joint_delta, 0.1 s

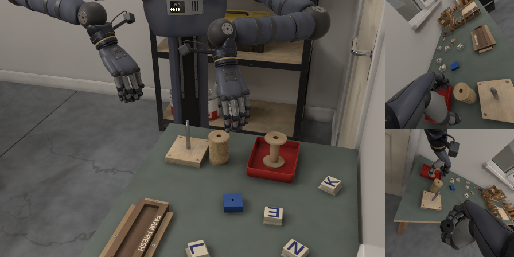R joints 102 54 -104 111 -95 48 -162, 530 -151 166, 0 0 -100, 73 69 0, 29, tips 16 24 124, 21 69 125, 4 68 124, -12 65 122, -27 67 109. L joints 75 30 -78 99 42 -87 76, 601 101 118, 0 0 -100, -99 -17 0, 70, tips 15 -4 124, 21 -89 126, 4 -89 125, -12 -90 122, -27 -90 108. Torso joints 652. Base. Camera 1523 25 683, -84 -1 -54, 1 100 -4

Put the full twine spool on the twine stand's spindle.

R500500500501500500500485t502513497i499491498m499499500r500500500l500500500 L507486497463515551436501t500500500i500500500m500500500r500499500l500499500 B500500500
